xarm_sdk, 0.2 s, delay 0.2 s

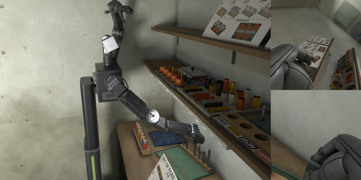R 618 -278 941, -9 39 -91, 98 20 -1, 3, tips 13 29 105, 20 45 106, 6 44 106, -8 34 55, -18 32 50. L 181 -84 1789, 30 -53 -80, -18 79 -59, 81, tips 13 10 103, 18 -89 104, 3 -90 105, -11 -90 102, -24 -88 86. Base. Camera -72 -1580 1816, 19 93 -32, 98 -20 -2
right.set_servo_cartesian([617.7, -278.4, 941.2, -179.4, -23.9, 101.2])
right.set_gripper_position(27)
right.move_thumb(12.9, 29.3, 105.3)
right.move_index(20.0, 45.1, 106.1)
right.move_middle(5.7, 43.9, 106.3)
right.move_ring(-8.4, 33.8, 55.3)
right.move_little(-18.0, 32.4, 50.1)
left.set_servo_cartesian([180.9, -84.2, 1788.9, -143.5, 7.8, -161.1])
left.set_gripper_position(850)
left.move_thumb(12.6, 10.3, 103.3)
left.move_index(17.7, -89.0, 104.3)
left.move_middle(3.3, -89.5, 105.3)
left.move_ring(-10.5, -90.1, 102.1)
left.move_little(-23.7, -87.9, 85.7)
base.move(0.0, 0.0, 0.0)

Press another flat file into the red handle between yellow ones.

right.set_servo_cartesian([618.6, -278.0, 958.0, -179.4, -23.8, 101.2])
right.set_gripper_position(0)
right.move_thumb(14.9, 49.0, 96.8)
right.move_index(17.6, 37.5, 102.1)
right.move_middle(4.5, 34.8, 100.5)
right.move_ring(-8.4, 33.8, 52.3)
right.move_little(-17.0, 32.8, 47.1)
left.set_servo_cartesian([181.7, -84.1, 1788.8, -143.5, 7.8, -161.1])
base.move(-0.1, 0.0, 0.0)
